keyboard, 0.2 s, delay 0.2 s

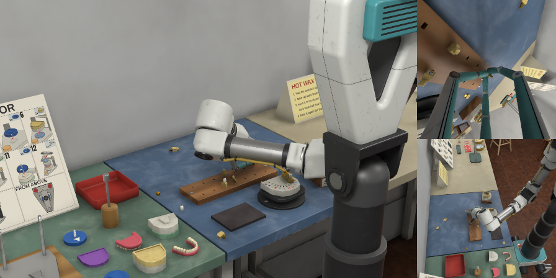R 112 834 1671, 36 70 61, 44 -71 56, 2, tips 0 -1 197, 9 3 200, -11 3 199. Base. Camera 869, 0 42 91, 100 1 0

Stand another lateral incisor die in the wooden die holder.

> f1 x2
